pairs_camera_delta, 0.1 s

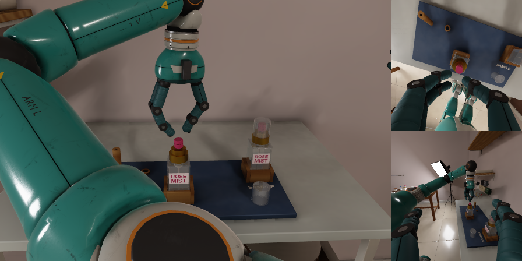R 345 -89 463, -100 5 2, 0 -44 90, 126, tips 0 -75 146, 12 74 147, -12 74 147. L -34 -9 601, -6 91 40, 95 -7 31, 19, tips 0 18 145, 12 -18 146, -12 -17 146. Base. Camera 430, 2 -91 -42

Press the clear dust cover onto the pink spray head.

R: position x=+0 y=+0 z=+0 | L: position x=+9 y=-12 z=-6 rotation rx=+1.6 ry=+2.4 rz=+1.4 grip=+29 thumb thumb_x=+0 thumb_y=+15 thumb_z=+0 index index_x=+0 index_y=-15 index_z=+0 middle middle_x=+0 middle_y=-16 middle_z=+0 | base forward=+0 left=+0 turn_left=+0.0
